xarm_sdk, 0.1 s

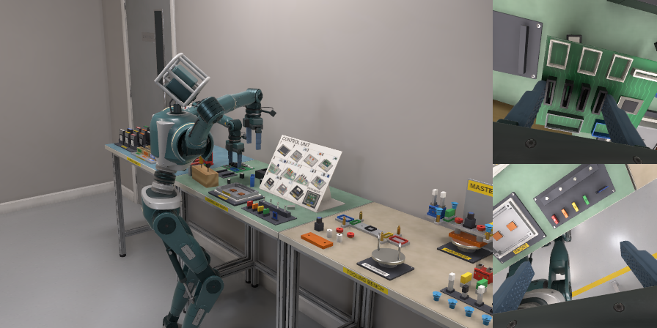R 301 -288 329, 0 0 -100, 0 -100 0, 110. L 367 205 97, 0 1 -100, 31 -95 -1, 69. Base. Camera -421 -2356 880, 30 91 -28, 95 -32 0
right.set_servo_cartesian([300.9, -287.6, 329.2, 180.0, 0.0, 0.0])
right.set_gripper_position(850)
left.set_servo_cartesian([367.2, 205.1, 97.3, -179.4, -0.1, 18.0])
left.set_gripper_position(535)
base.move(0.0, 0.0, 0.0)

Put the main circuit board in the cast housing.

right.set_servo_cartesian([300.8, -287.7, 329.0, 180.0, 0.0, 0.0])
left.set_servo_cartesian([355.1, 140.7, 101.3, -179.9, 0.0, 18.0])
left.set_gripper_position(471)
base.move(-0.1, 0.1, 0.0)
